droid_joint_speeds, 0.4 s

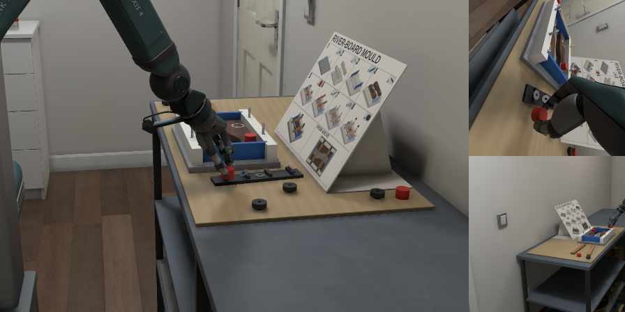R joints 62 30 119 -11 -43, 304 -486 927, -27 -37 -89, 87 -48 -6, 13, tips 15 26 124, 15 64 126, 7 44 66. Torso joints 655. Base. Camera -944 -246 1405, 92 -19 -34, -19 -98 2

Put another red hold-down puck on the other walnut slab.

[-0.28, -0.03, -0.35, 0.38, -0.01, 1.00, 0.000, 0.000, 0.000, 0.000, 0.000, 0.000, 0.000, 0.003, -0.006, 0.000, 0.000, 0.000, 0.000]
